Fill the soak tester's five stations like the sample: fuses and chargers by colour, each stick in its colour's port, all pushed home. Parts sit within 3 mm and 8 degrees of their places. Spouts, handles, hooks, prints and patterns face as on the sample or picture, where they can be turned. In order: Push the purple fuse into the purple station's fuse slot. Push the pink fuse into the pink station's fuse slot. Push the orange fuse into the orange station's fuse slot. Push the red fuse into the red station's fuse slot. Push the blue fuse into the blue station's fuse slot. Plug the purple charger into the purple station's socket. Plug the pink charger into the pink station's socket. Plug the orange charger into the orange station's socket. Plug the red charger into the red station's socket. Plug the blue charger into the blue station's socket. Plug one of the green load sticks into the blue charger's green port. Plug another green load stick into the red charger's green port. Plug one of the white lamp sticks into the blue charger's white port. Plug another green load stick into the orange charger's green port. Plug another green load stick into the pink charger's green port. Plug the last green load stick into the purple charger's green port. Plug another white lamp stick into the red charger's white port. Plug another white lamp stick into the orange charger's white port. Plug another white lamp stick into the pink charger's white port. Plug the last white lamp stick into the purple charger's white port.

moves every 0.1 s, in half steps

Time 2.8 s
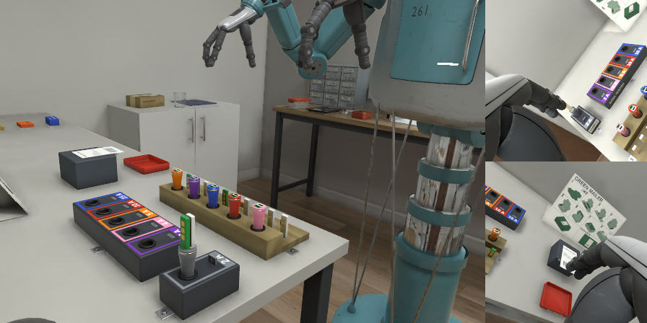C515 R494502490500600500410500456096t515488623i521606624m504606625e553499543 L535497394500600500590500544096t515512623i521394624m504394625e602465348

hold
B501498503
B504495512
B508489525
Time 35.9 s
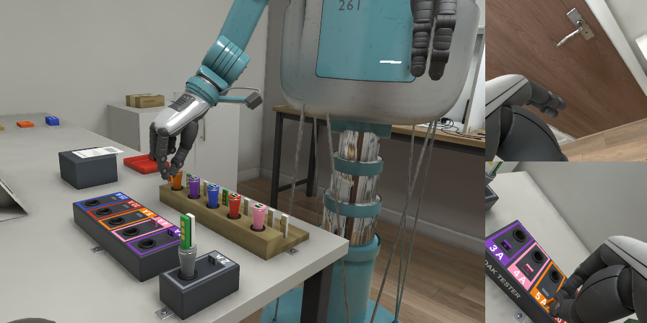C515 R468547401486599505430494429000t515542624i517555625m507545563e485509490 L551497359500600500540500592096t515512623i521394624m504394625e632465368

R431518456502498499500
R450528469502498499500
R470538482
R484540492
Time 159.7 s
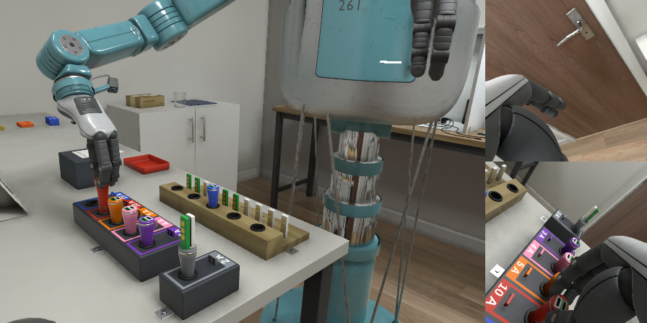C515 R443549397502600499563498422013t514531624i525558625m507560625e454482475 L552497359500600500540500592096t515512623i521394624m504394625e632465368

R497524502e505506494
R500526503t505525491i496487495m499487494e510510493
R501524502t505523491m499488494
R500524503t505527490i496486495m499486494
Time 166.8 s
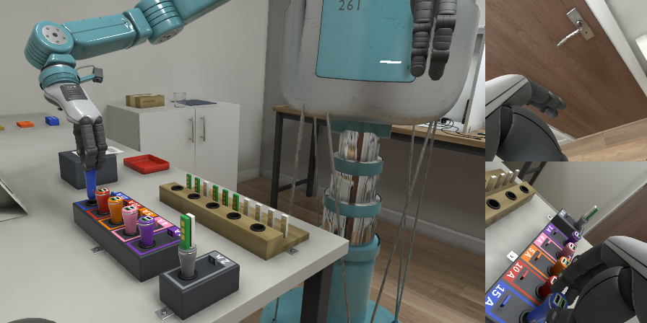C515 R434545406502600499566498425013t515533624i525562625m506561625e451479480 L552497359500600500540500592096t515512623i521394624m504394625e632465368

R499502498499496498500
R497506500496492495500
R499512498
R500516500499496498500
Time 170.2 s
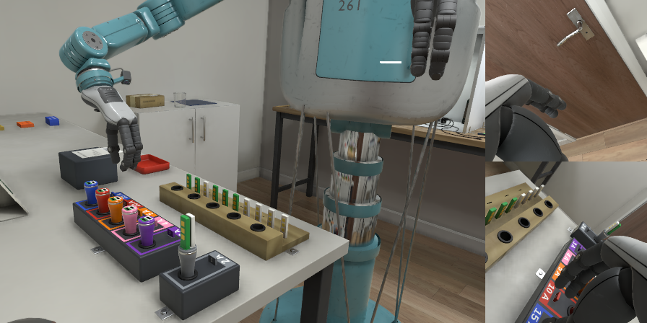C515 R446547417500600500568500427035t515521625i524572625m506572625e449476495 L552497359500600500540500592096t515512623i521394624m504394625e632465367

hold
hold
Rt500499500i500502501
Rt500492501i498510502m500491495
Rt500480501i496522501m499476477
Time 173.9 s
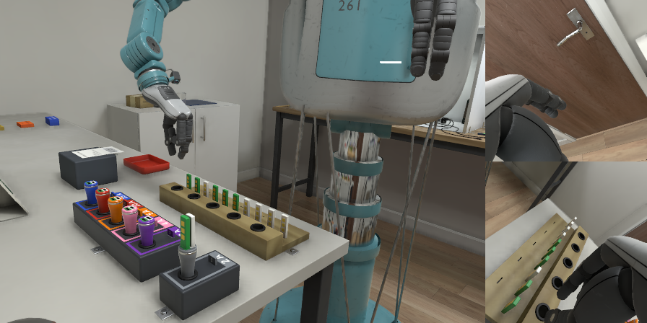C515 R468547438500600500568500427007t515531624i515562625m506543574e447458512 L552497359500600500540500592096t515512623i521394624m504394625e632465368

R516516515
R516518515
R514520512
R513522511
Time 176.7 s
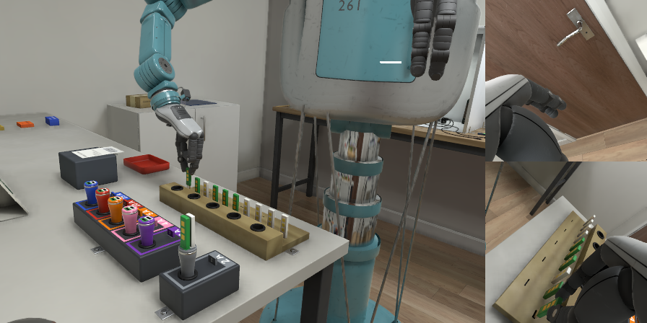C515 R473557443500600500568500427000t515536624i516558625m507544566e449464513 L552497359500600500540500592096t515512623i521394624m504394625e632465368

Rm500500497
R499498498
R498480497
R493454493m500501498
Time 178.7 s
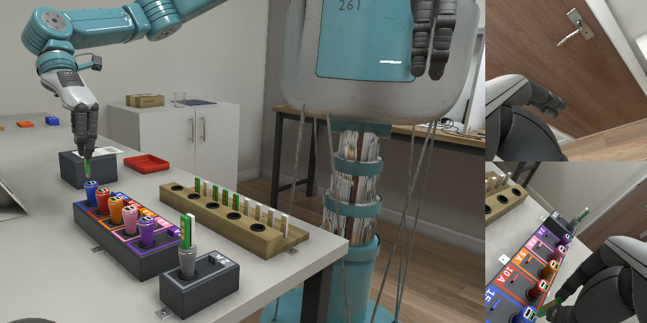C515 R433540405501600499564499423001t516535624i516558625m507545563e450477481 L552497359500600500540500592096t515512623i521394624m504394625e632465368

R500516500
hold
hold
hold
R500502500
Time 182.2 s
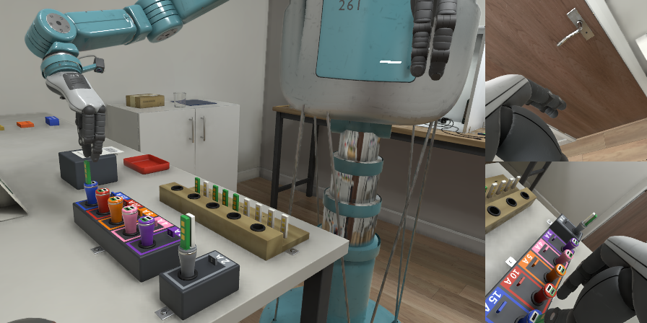C515 R436540407500600499567499426007t516531624i516562626m507545564e450478482 L551497359500600500540500592096t515512623i521394624m504394625e632465368

R569488551500498500500m500499507e488472585
R583494560i499500500m500499504
R591502565m500499507
R594508565m499500505
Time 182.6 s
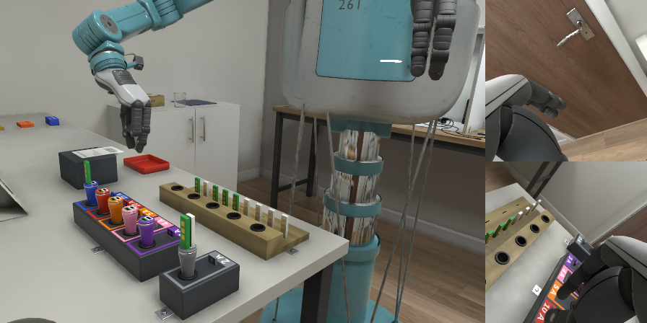C515 R454539420500600499568500427006t516531624i515563626m507543571e448471500 L552497359500600500540500592096t515512623i521394624m504394625e632464368

R591514565m499500505
R589522561
R581536557502498499500
R571546550
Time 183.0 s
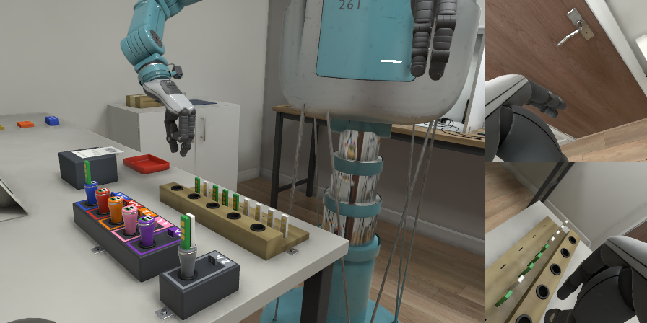C515 R470543431500600499568500427007t516531624i515563626m506543574e448462510 L552497359500600500540500592096t515512623i521394624m504394625e632464368

R551554537
R534556523500500500500
R518556511
R509550506
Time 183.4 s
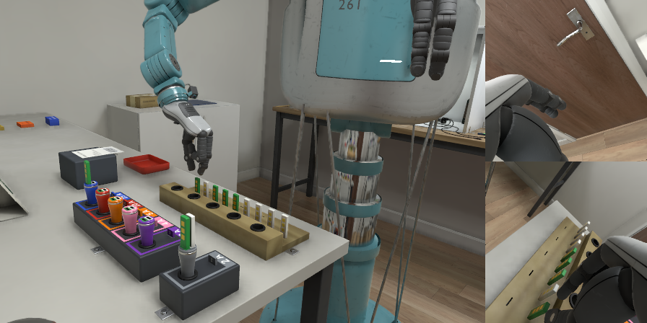C515 R478556437500600500568500427007t516531624i515563626m506543574e450468512 L552497359500600500540500592096t515512623i521394624m504394625e632464368

R501538502
R500526500
R500514500
hold
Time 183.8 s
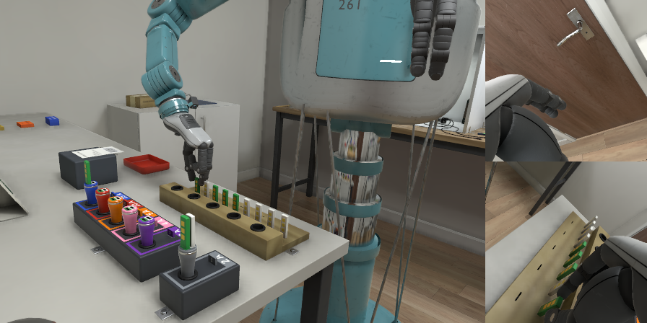C515 R478561437500600500568500427007t516531624i515563626m506543574e452473511 L552497359500600500540500592096t515512623i521394624m504394625e632464368

hold
hold
Rt499504500i501494500
hold
Ri501493500
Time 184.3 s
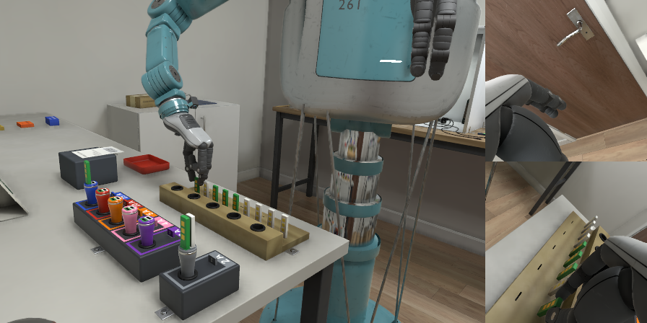C515 R478561437500600500568500427003t515533624i516559626m506543574e452473511 L552497359500600500540500592096t515512623i521394624m504394625e632464368

Rt501500500i500497499
Rt501505499i501494498m500500499
Rt501510497i502490496m501500497
Rt501513496i502489496
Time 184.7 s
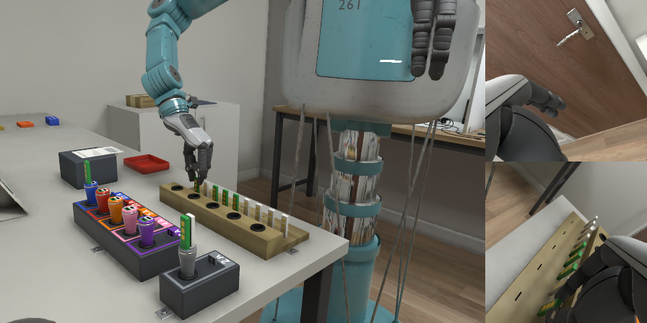C515 R478561437500600500568500427002t515533624i516557626m506543573e452473511 L552497359500600500540500592096t515512623i521394624m504394625e632465368

Rm500500497
R500492500t501512496i502489496m500500497
R500480500m500500497
R500476500m500500497
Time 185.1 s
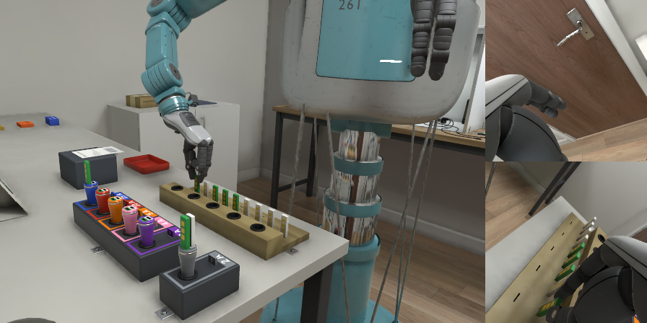C515 R478559437500600500568500427001t515534624i517557626m506544569e452471511 L552497359500600500540500592096t515512623i521394624m504394625e632464368

hold
Ri501488496m500500497
hold
Rm500500497
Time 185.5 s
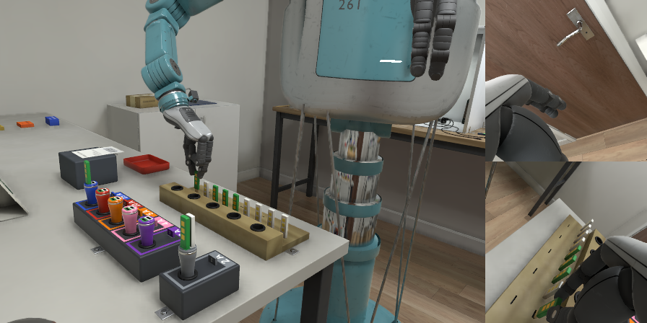C515 R478557437500600500568500427001t515535624i516557626m506544566e451470512 L552497359500600500540500592096t515512623i521394624m504394625e632464368

R499496498
R496474498
R491448491m500501498
R477430475
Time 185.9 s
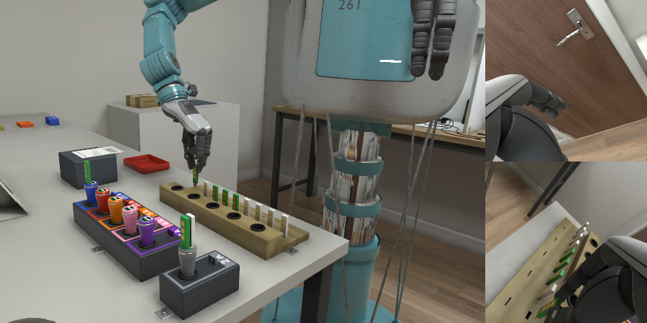C515 R477552436500600500568500427001t515535624i516557626m507544564e449466512 L552497359500600500540500592096t515512623i521394624m504394625e632464368

R462424458500502500500
R448434442
R438452429500504500500
R432468423499504498500
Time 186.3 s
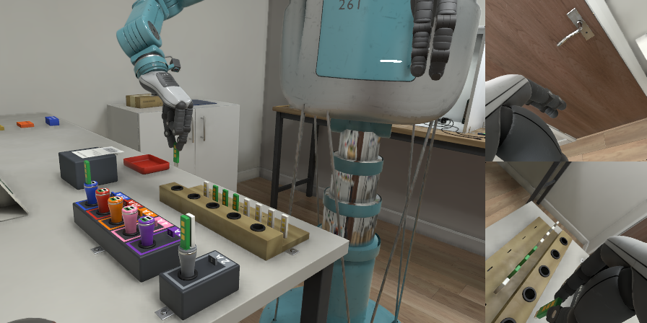C515 R467539425500600500567500426001t515535624i516557626m507545562e448465507 L552497359500600500540500592096t515512623i521394624m504394625e632464368

R430478420499504498500
R430488420500504500500
R432496423500504500500
R438502431498504501500
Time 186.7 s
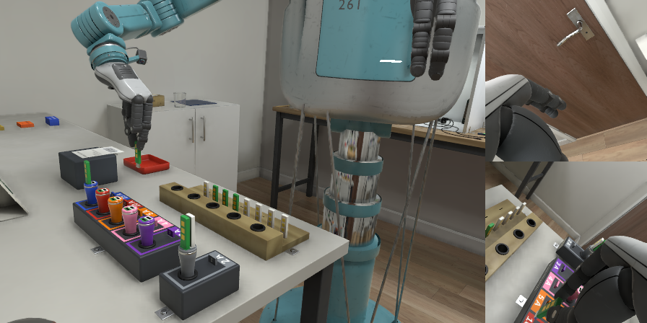C515 R453536409501600500565499424001t515535624i516557626m507545562e449475493 L552497359500600500540500592096t515512623i521394624m504394625e632464368

R445504438498504501500
R456506453500504503500
R467510465501504502500
R479512478
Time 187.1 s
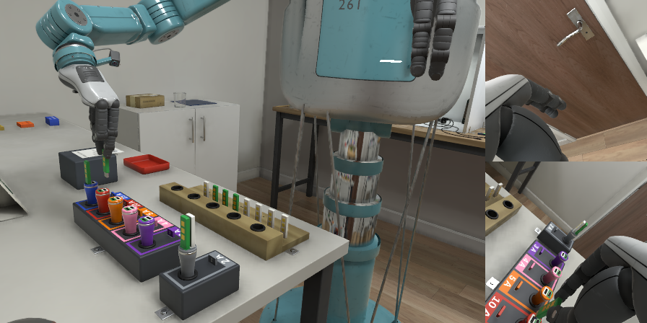C515 R443537398501600499563499423001t515535624i516557626m507545562e451479480 L552497359500600500540500592096t515512623i521394624m504394625e632464368

R488514487
R494518495
R499520498
R500514500
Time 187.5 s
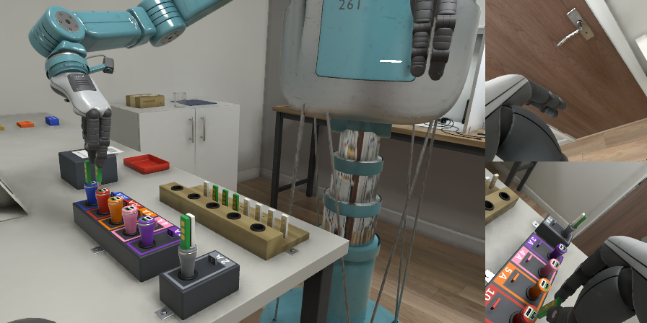C515 R442540396501600500563499422001t515535624i516557626m507545562e453480476 L552497359500600500540500592096t515512623i521394624m504394625e632464368

hold
hold
hold
R502500499498504501500
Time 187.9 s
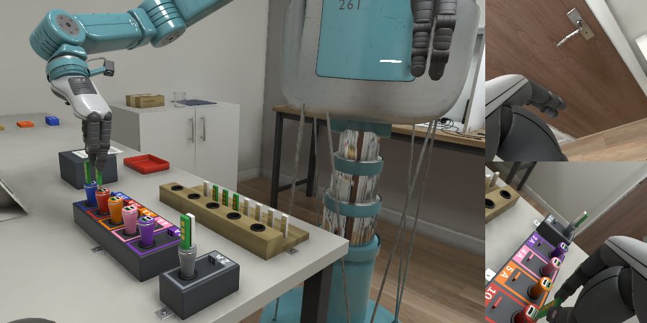C515 R442541396501600499563499422001t515535624i516557626m507545562e453480476 L552497359500600500540500592096t515512623i521394624m504394625e632464368

R503502498498508501500t503511497
hold
R502504499
R500506500
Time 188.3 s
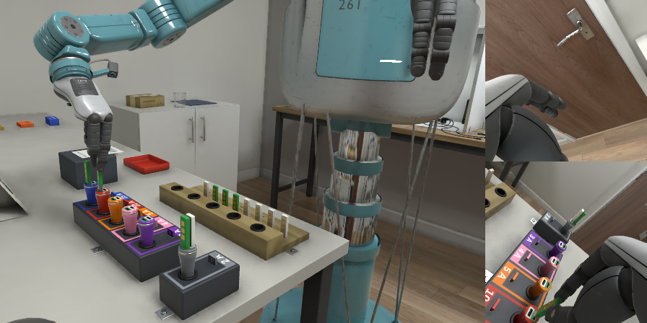C515 R442542396500600499560499420001t517534624i516557626m507545562e453481477 L552497359500600500540500592096t515512623i521394624m504394625e632464368

R500508500
R500506500
R500506503
R500508503
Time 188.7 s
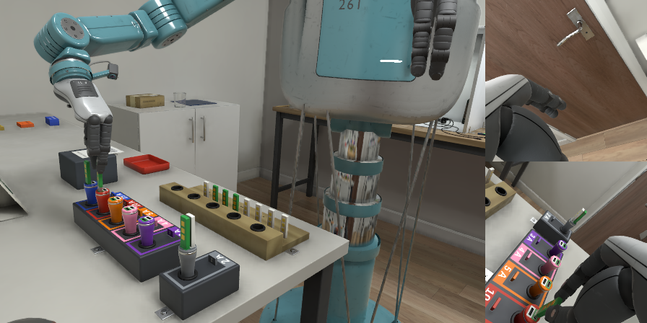C515 R442542396500600499560499420001t517534624i516557626m507545562e453481477 L552497359500600500540500592096t515512623i521394624m504394625e632464368

R501506502502500499500
R501506502t500511497
hold
hold
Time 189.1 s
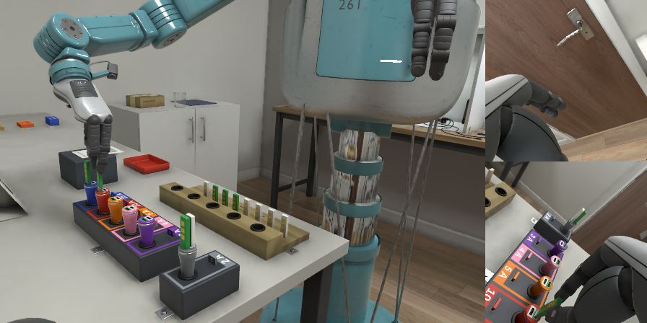C515 R442542396501600499560499420001t516534624i516556626m507545562e453481477 L552497359500600500540500592096t515512623i521394624m504394625e632465368

R500502500
R502498499
R502496499
R500494500
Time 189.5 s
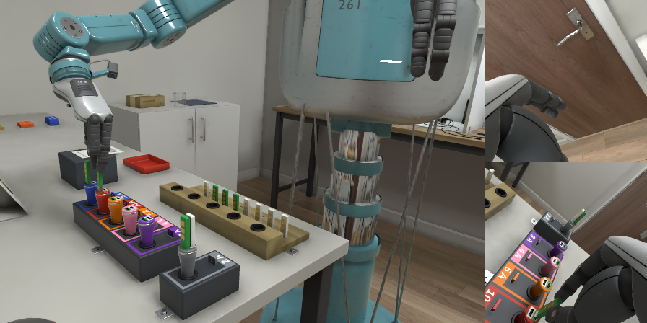C515 R442542396501600499560499420001t516534624i516557626m507545562e453481477 L552497359500600500540500592096t515512623i521394624m504394625e632465368

R500494500
R500496500
hold
hold
R498500501500494500500
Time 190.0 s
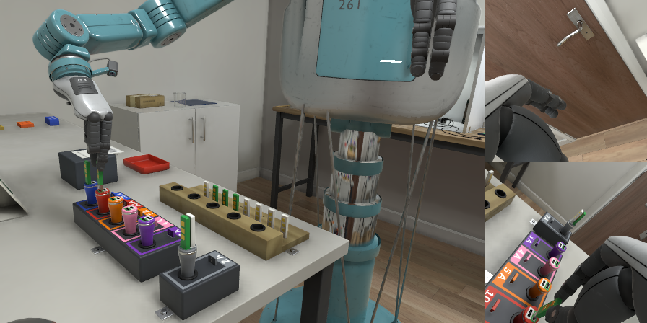C515 R442541396501600499560499420001t516534624i516557626m507545562e453481477 L552497359500600500540500592096t515512623i521394624m504394625e632464368

R498500501500490500500t501512496
R499502498
R499504498
R500506500
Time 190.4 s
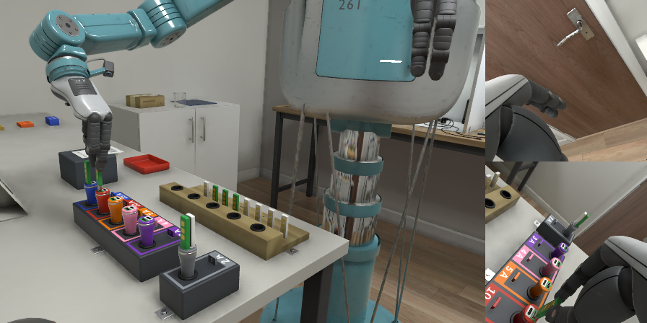C515 R442541396501600499564499423001t516534624i516557626m507545562e453481475 L552497359500600500540500592096t515512623i521394624m504394625e632464368

R500506500
R500508503
R500508503
hold
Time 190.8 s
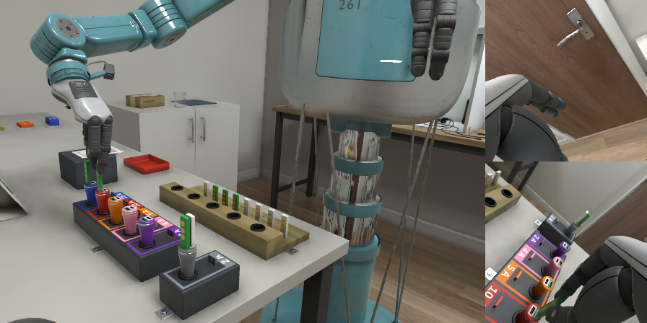C515 R442543396501600499564499423001t516535624i516557626m507545562e453481475 L552497359500600500540500592096t515512623i521394624m504394625e632464368

hold
R498508501500492500500t501515495i502485494m500500501
R498512501502488499500t503525489i505475488
R500516500502490499500t504533484i507468482
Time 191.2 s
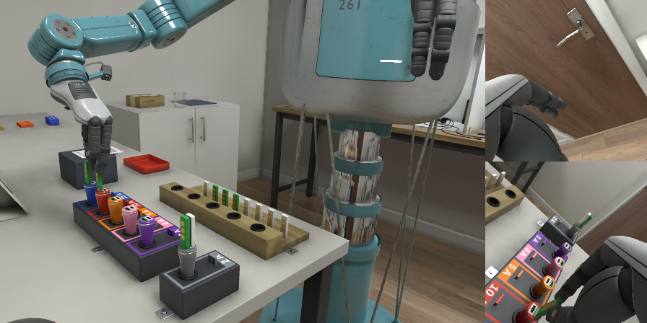C515 R442543396501600499567499426001t516535624i516556626m507545563e454481473 L552497359500600500540500592096t515512623i521394624m504394625e632464368

R500522503
R499524506i507468482
R499526506
R499522506m500500499
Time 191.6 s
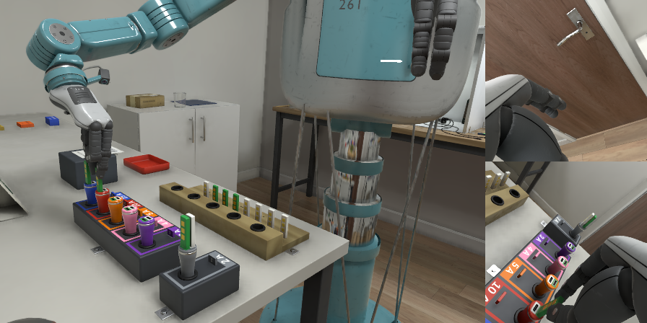C515 R441545396501600499568498427000t516536623i516557625m507545563e454481472 L552497359500600500540500592096t515512623i521394624m504394625e632464368

hold
hold
R502512503t501517494i503482493
R503506500t500501500i500499500m500500501e495496504
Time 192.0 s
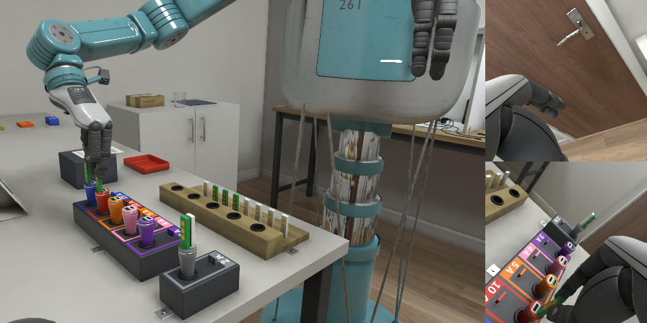C515 R441545396501600499568498427000t516536624i516557626m507545562e454482472 L552497359500600500540500592096t515512623i521394624m504394625e632465368

R503502500t500499500i500501500
R500500500t500499500i500501500
Rt500499499i500501499
R500496500t501498499i500502499
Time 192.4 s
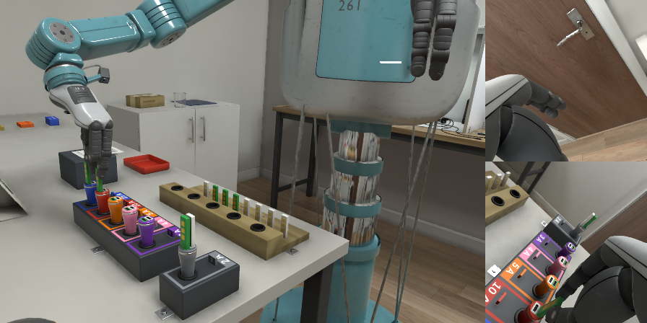C515 R442544396501600500568499427003t516533624i516559626m507545563e453481472 L552497359500600500540500592096t515512623i521394624m504394625e632465367

R502486499t500497500i499504500
R505474504t500497500
R521472519t500499500m500499503
R544478540t500500501i500501500m500498504
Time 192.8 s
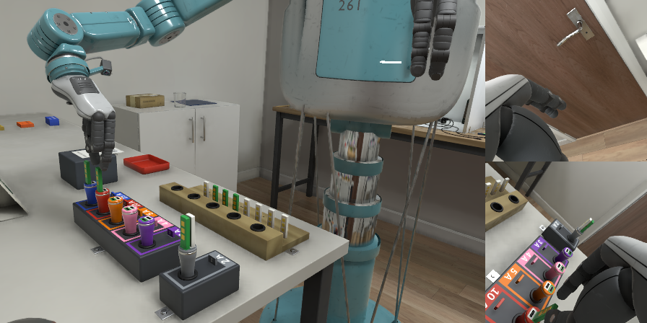C515 R443541396501600499568499427008t516531623i515562626m507545564e452479476 L552497359500600500540500592096t515512623i521394624m504394625e632465368

R566488556500500500500m500497505
R578494567t499500501m500500507
R585500572500500500500
R587506573
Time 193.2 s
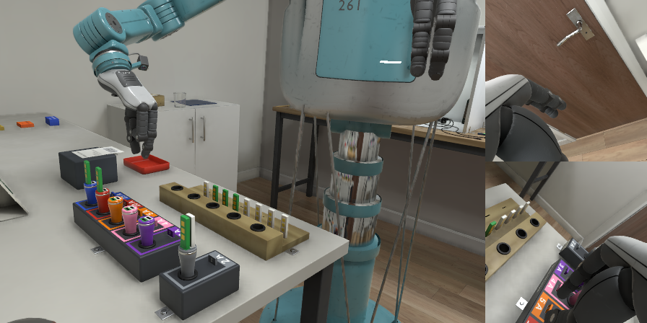C515 R459539411500600500568500427007t515531625i515563626m507543572e450476495 L552497359500600500540500592096t515512623i521394624m504394625e632465368

R586516571m499500502
R582524569m499500502
R576536564
R564546555500498500500
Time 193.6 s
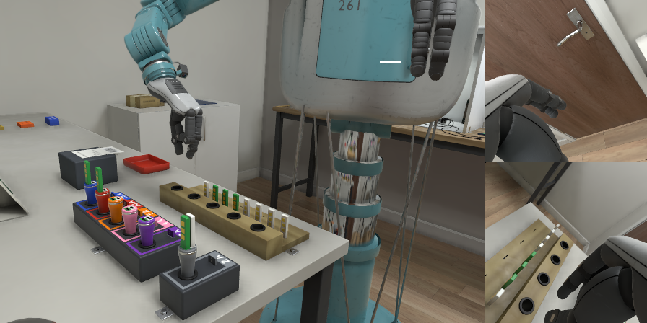C515 R476544425500600500568500427007t515531625i515563626m506543574e449470507 L552497359500600500540500592096t515512623i521394624m504394625e632465368

R547554540
R532556526
R518554514
R507550507
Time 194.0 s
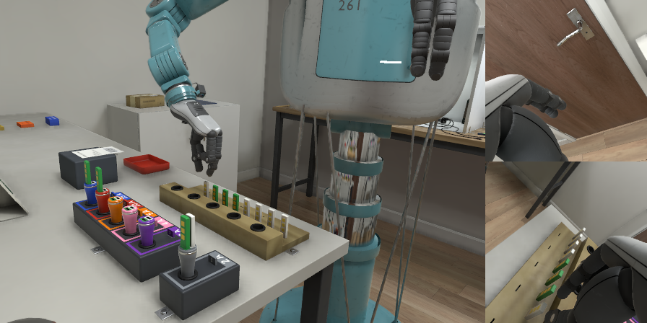C515 R483555431500600500569500427007t515531625i515563626m506543574e452474509 L552497359500600500540500592096t515512623i521394624m504394625e632465368

R501538502
R500526500
R500514500
hold
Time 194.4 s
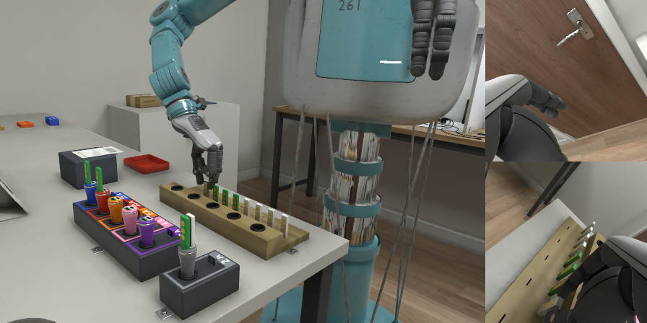C515 R484561432500600500569500427007t515531625i515563626m506543574e454478509 L552497359500600500540500592096t515512623i521394624m504394625e632465368

hold
hold
Rt500506500i500494500
hold
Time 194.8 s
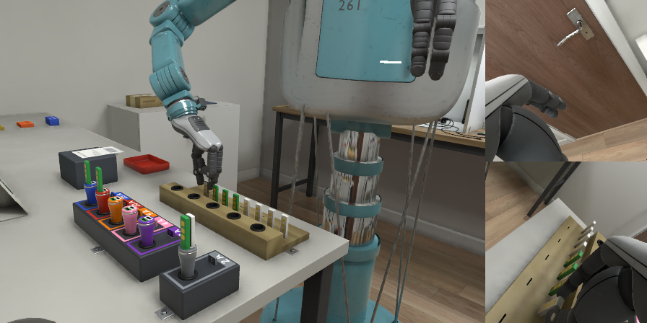C515 R483561432500600500569500427003t515533625i515561626m506543574e454478509 L552497359500600500540500592096t515512623i521394624m504394625e632465368

Rt500506500i501494500
Rt500502499
Rt500506498i501493498m500500499
Rt501510497i502489496m501500497
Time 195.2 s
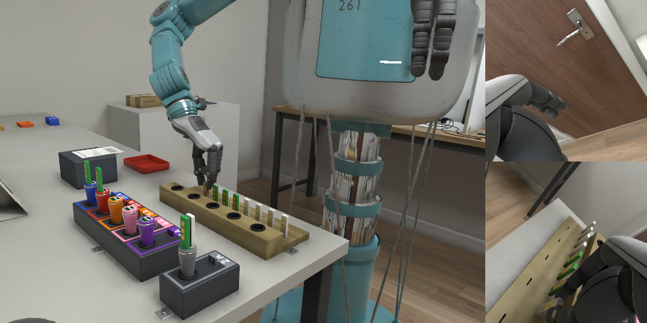C515 R483561432500600500569500427001t515535625i516558626m506543574e454478509 L552497359500600500540500592096t515512623i521394624m504394625e632465368

Rt501512496i502487495
Rt502513496m500500497
R500492500t502514496m500500497
R500480500i502488496m500500497
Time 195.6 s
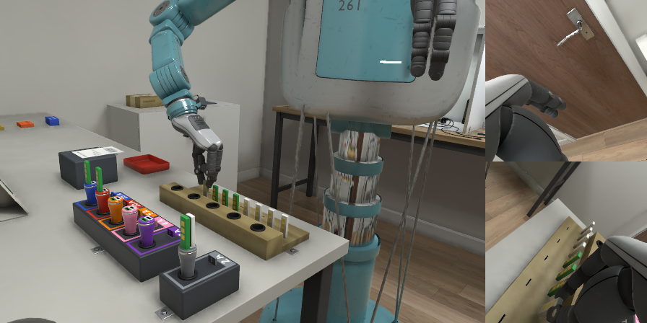C515 R483560432500600500568500427000t515535625i516558626m506544570e454478509 L552497359500600500540500592096t515512623i521394624m504394625e632465368

R500478500m500500497
R500488500
Rm500500497
hold
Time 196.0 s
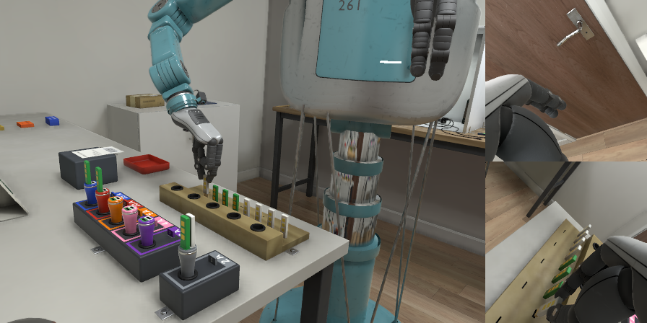C515 R483558432500600500569500427000t515536625i516558626m506544566e453476509 L552497359500600500540500592096t515512623i521394624m504394625e632465368

Ri502487495m500500497
R500496500
R496474498
R490448493m500501498
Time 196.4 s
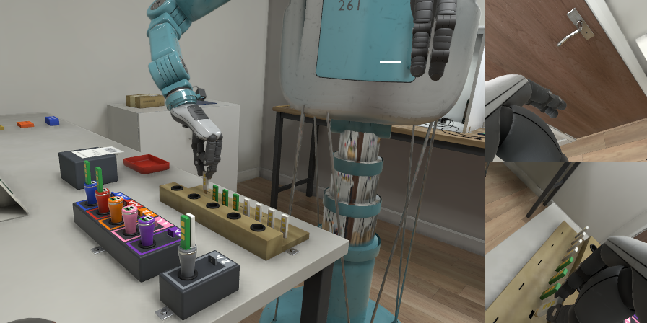C515 R483554431500600500569500427000t515536625i517558626m507544564e452474509 L552497359500600500540500592096t515512623i521394624m504394625e632465368

R471430484
R448424473500502500500
R430436465
R417452457499504498500
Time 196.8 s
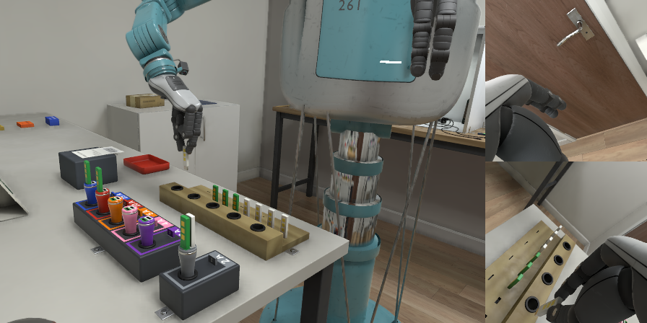C515 R471540425500600500568500426001t515536625i517558626m507545563e448466508 L552497359500600500540500592096t515512623i521394624m504394625e632465368

R410468451499504498500
R406478449
R408488451500504500500
R409496453500504500500
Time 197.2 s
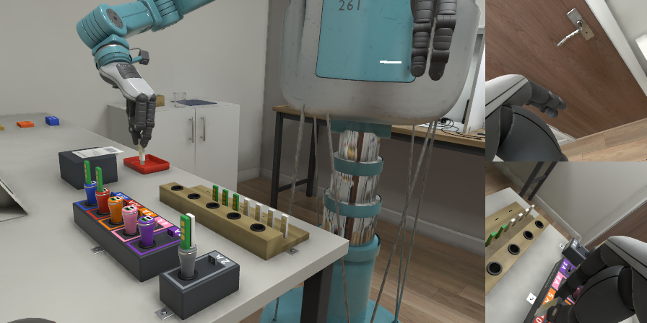C515 R452536415501600499566499425001t515536625i517558626m507545563e448471500 L552497359500600500540500592096t515512623i521394624m504394625e632465368

R417502457500504500500
R426504462500504500500
R442506471
R456510477500504500500
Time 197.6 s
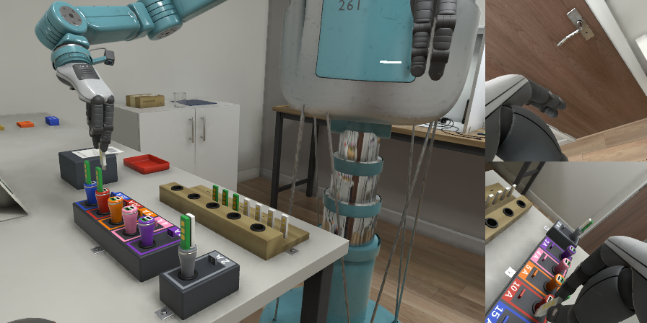C515 R438537408502600499564498423001t515536625i517558626m507545563e449476488 L552497359500600500540500592096t515512623i521394624m504394625e632465368

R472514486
R485516493
R493518497
R497518500500500503500t503513496
